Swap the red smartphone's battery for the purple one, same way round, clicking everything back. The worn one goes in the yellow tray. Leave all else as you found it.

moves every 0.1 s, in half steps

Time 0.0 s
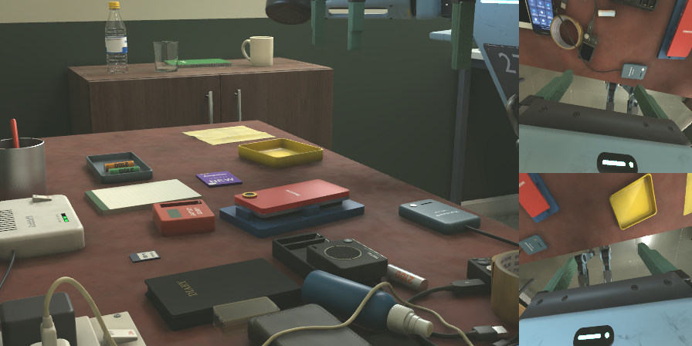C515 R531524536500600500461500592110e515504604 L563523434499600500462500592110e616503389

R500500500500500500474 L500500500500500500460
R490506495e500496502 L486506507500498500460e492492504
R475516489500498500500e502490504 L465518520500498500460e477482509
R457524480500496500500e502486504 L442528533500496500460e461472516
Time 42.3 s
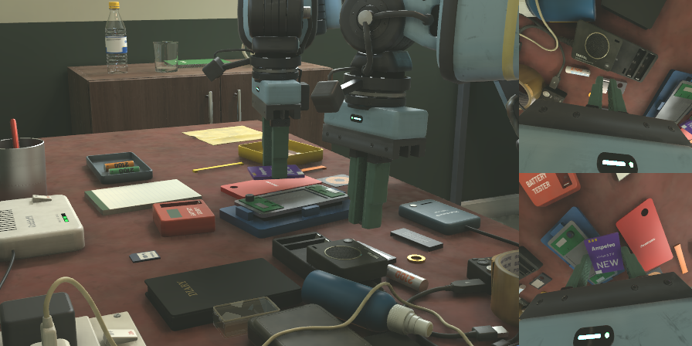C515 R506563482500600500474500597055e517511558 L528563427494600496445500583011e600510396

R533512448500440500500
R522514467498460500500
R511508485498480500500
R502502496
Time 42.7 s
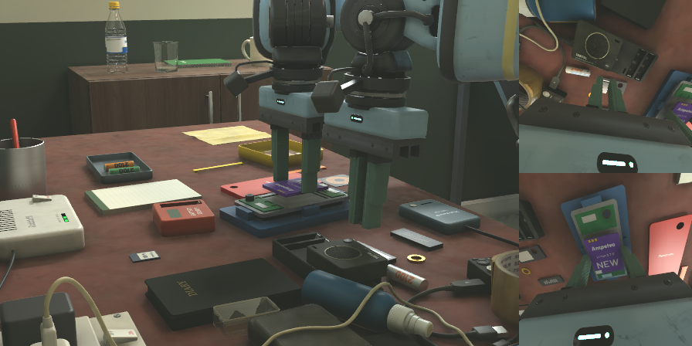C515 R512566474500600500445500583055e520512551 L528563427494600496445500583011e600510396

R500500500500498500500
hold
R500500500
hold
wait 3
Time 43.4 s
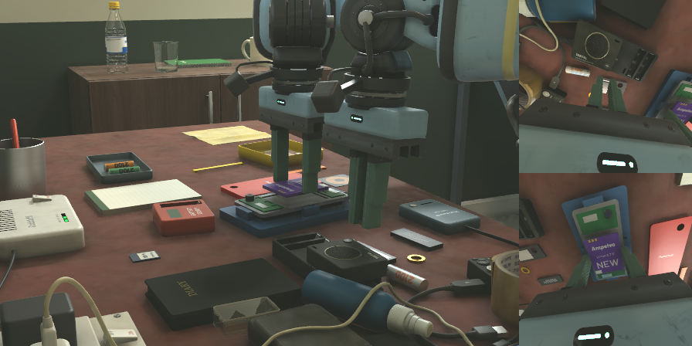C515 R512566474500600500444500583055e520512551 L528563427494600496445500583011e600510396

R498508500
R498516500
R498516500
R500510500502500500515
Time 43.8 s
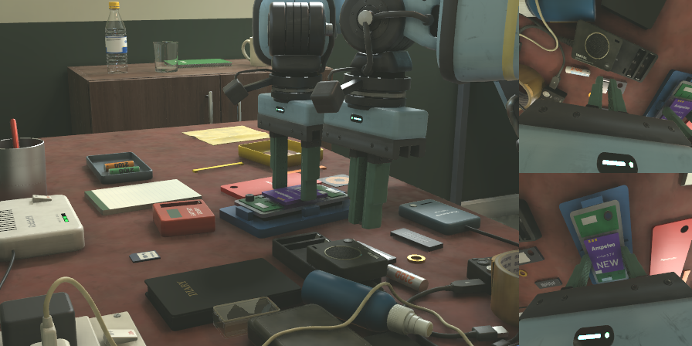C515 R511569473500600500444500583056e520513551 L528563427494600496445500583011e600510396

R500506500502500500508
R500502500
hold
R500498500
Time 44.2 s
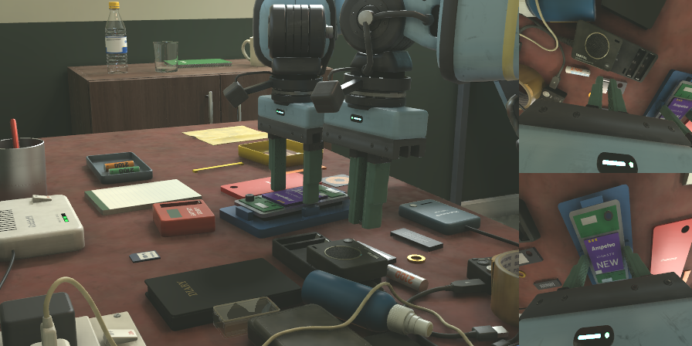C515 R512569473500600500444500583063e520513550 L528563427494600496445500583011e600510396

R500494500
R500490500500500500467
hold
R502498502
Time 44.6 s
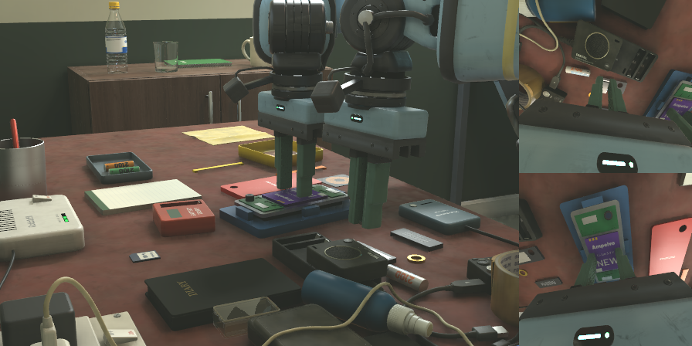C515 R512568473500600500444500583030e520512550 L528563427494600496445500583011e600510396

R502502502
R500506500
R500512500
R500514500
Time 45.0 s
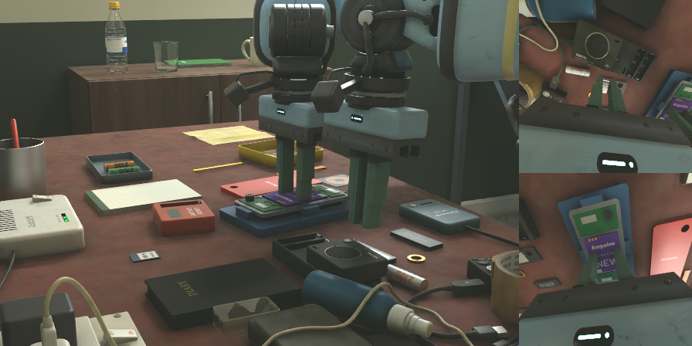C515 R512569474500600500444500583030e520513550 L528563427494600496445500583011e600510396

hold
hold
R500508500500500500500
hold
R500506500 L498500502
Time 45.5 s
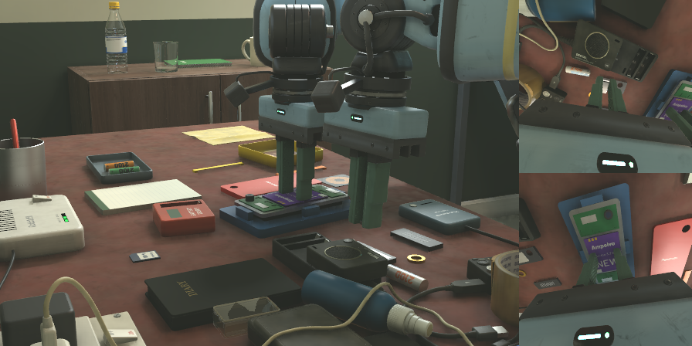C515 R512569474500600500444500583030e520513551 L528563427494600496445500583011e600510396

R500496500 L491498512
R498484504500500500486 L485494521
R489476521 L478492533
R480478545 L474492541e467492524
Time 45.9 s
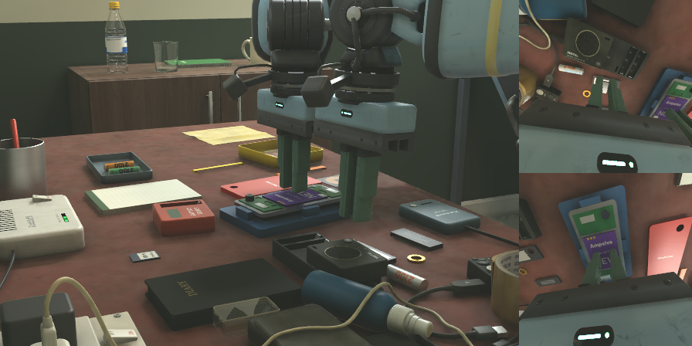C515 R511566475500600500444500583016e519512553 L525562432494600496445500583011e596509399

R470486566500502500500 L472494545e467494526
R464492580 L472496543e469496526
R459494586 L472500543
R459496590 L472498545500500502500
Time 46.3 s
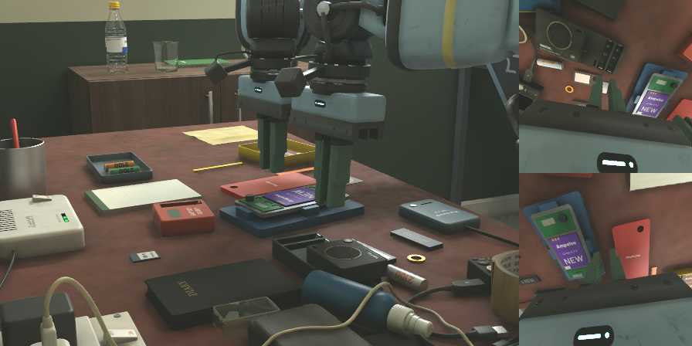C515 R503564492500600500445500583016e514511569 L518561441494600496445500583011e589508405

R461498590 L472500545
R461500588 L472500543
R459502586 L472502543
R459504588 L472504543
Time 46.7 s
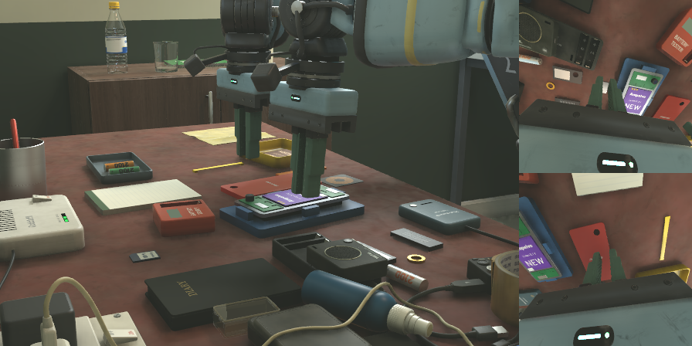C515 R494564511500600499445500583016e513511587 L512561451493600496445500583011e581509413

R461506588 L472506543
R461508586 L474506543500500502500e474500537
R464510578 L476510539e476498535
R468512568 L478514531
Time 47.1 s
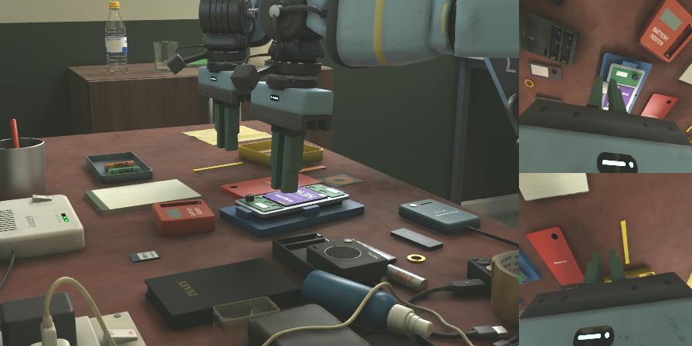C515 R485565530500600499445500583016e515511602 L506563460493600496445500583011e575509421

R477516549 L487516519
R486516531502502500500 L493514512
R493510514 L498510504
R498502504500500500500
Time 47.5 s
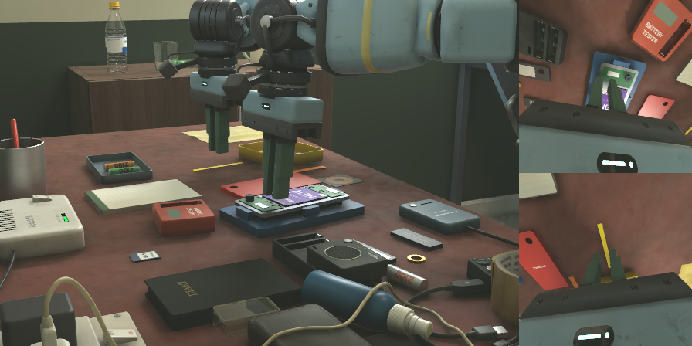C515 R482568537500600500445500584016e517512607 L504566463493600496445500583011e573511424

hold
hold
hold
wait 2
R500518500 L500506500
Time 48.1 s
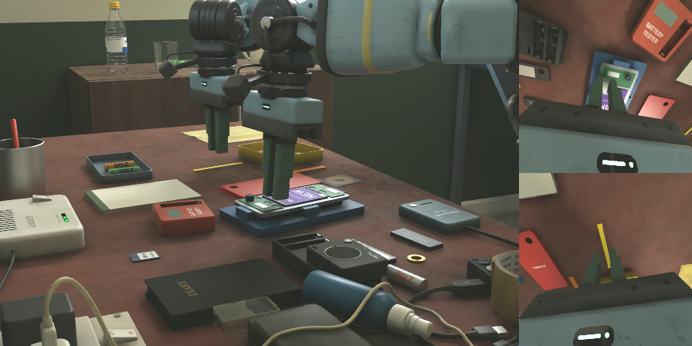C515 R482568537500600500445500584016e517512607 L504566463493600496445499583011e573511424

R500536500 L500512500
R500538500 L500514502
R500524500 L500508500
R500516500 L500506500
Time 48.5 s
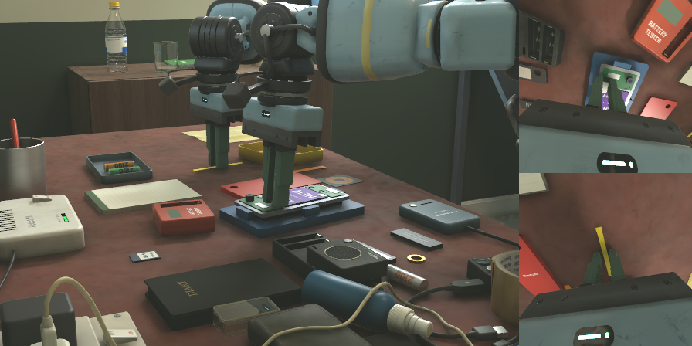C515 R482575537500600500445500584016e517515606 L504568463493600496445499583011e573512425

R500510500 L500504500500500500514
L500502500500500498507
hold
L500500500500500500500
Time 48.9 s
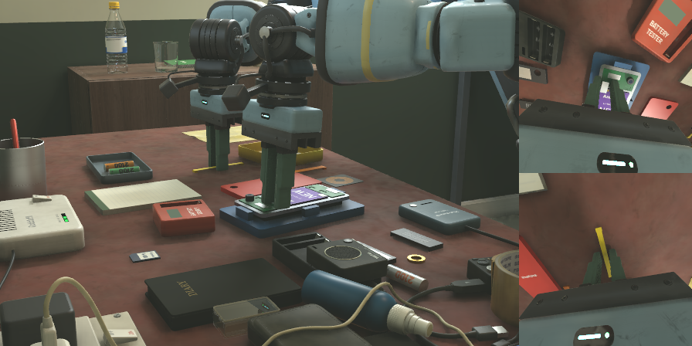C515 R482576537500600500445500584016e517515606 L504569463493600496445500583018e573512425

R500502500500500500484
L500494500
L500488502
L495490514504500492500
